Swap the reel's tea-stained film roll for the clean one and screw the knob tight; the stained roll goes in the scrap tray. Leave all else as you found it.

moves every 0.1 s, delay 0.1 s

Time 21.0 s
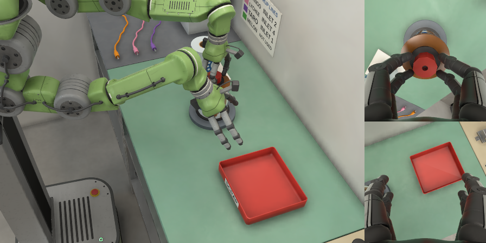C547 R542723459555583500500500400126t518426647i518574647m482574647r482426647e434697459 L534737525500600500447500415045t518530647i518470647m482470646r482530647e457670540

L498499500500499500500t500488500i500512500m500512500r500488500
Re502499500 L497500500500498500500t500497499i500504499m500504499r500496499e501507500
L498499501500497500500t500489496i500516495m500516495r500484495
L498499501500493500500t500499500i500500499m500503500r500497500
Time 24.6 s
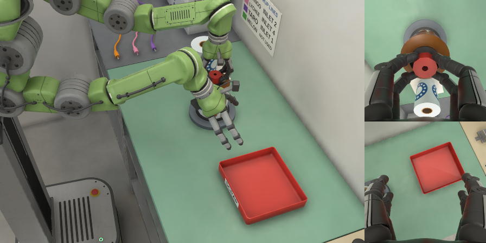C547 R542723459555584500500500400126t518426647i518574647m482574647r482426647e434697459 L534737525500600500400500495023t519519645i518480645m482483645r482518645e458686540

L497498499499502500500t500501500i500499500m500499500r500501500
L497499500499503500500t500501500i500499500m500499500r500501500
L497499500500504500500t500502500i500499500m500499500r500501500
L497499499500508500500t500502500i500499500m500498500r500502500
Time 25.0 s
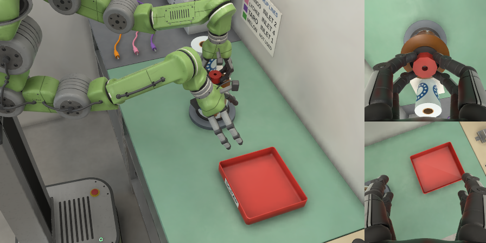C547 R542723459555583500500500400126t518426647i518574647m482574647r482426647e434697459 L534736525500600500400500498028t519521646i518477646m482480646r482520646e458686540

L497499499500525500500t500506500i500495500m500493500r500506500
L497500500500544500500t500508500i500492500m500490500r500510500
L497500501500555500500m500489500r500509500
L498499501500557500500i500497500m500493500r500505500
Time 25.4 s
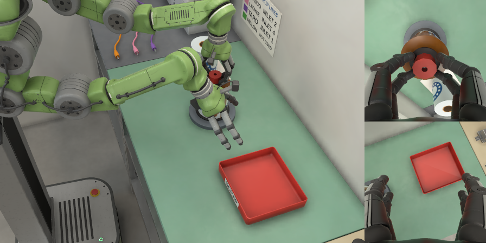C547 R542723459555583500500500400126t518426647i518574647m482574647r482426647e434697459 L534736525500600500413500549042t519528646i518471646m482471646r482529646e458686540

L498499501500556500500m500498500
L498499501500556500500
L498500502500557500500t499501501m500502501r500500501
L498499502500557500500
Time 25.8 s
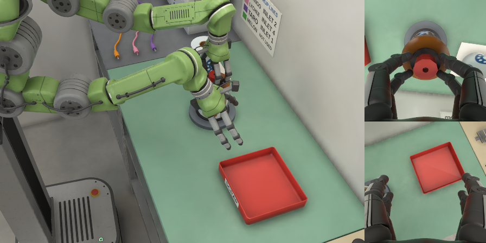C547 R542723459555583500500500400126t518426647i518574647m482574647r482426647e434697459 L534737525500600500475500597044t519529646i518470646m482469646r482530646e458685540

L498499501500557500500
L497499500500556499500
L497499501500556499500
L497499501501556500500
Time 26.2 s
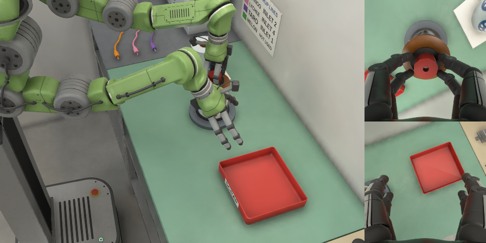C547 R542723459555583500500500400126t518426647i518574647m482574647r482426647e434697459 L534737525500600500553500585044t518530647i518470646m482470647r482530647e458684540

L498498501501556500500
L498499501500557500500
L498499501500557500500
L498499501500557500500
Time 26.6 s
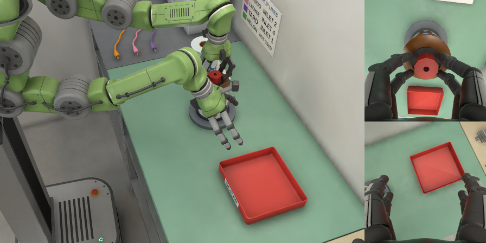C547 R542723459555583500500500400126t518426647i518574647m482574647r482426647e434697459 L534737525500600500598500519044t518530647i518470646m482470647r482530647e458682540

L498499501500556500500
L498499501500556500500
L498498501500556499500
L498499501499556499500
